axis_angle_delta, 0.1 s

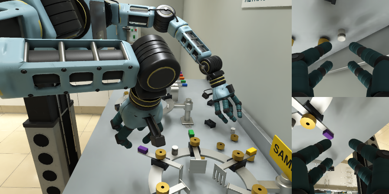R 252 -313 182, -19 43 -88, -91 -42 -1, 26, tips 19 -21 131, 19 21 131, -19 21 131, -19 -21 131. L 606 -13 69, 37 -41 -84, 74 67 0, 26, tips 18 21 131, 19 -21 131, -19 -21 131, -19 21 131. Base. Camera 289 -722 452, -2 92 -39, 100 2 0

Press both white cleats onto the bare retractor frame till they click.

right position: 1.4 -7.4 -1.1; rotation: -0.06 0.00 -1.00 25.0; gripper: 2.7; thumb: 0.0 0.0 0.0; index: 0.0 0.1 0.0; middle: 0.0 0.0 0.0; ring: 0.0 0.0 0.0
left position: 0.6 -0.5 -1.0; rotation: -0.19 -0.32 0.93 2.6; gripper: 2.6; thumb: 0.0 0.0 0.0; index: 0.0 0.0 0.0; middle: 0.0 0.0 0.0; ring: 0.0 0.0 0.0
base: 0.0 0.0 0.0
